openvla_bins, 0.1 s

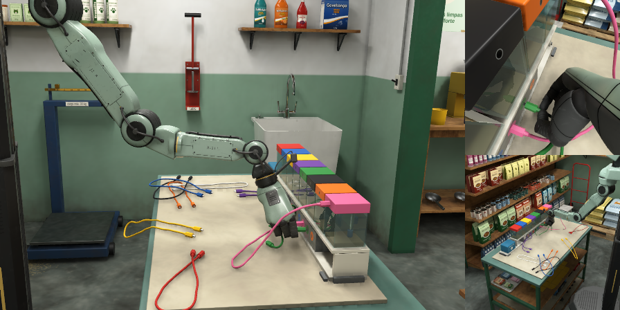R 178 226 1362, 34 74 58, 11 58 -80, 0, tips 22 46 130, 25 64 132, 9 54 79, -13 51 70. Base. Camera 595, 2 -97 -24

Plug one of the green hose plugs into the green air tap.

130 127 128 128 128 128 0 129 129 127 129 127 127 128 128 128 128 128 128 128 128 128
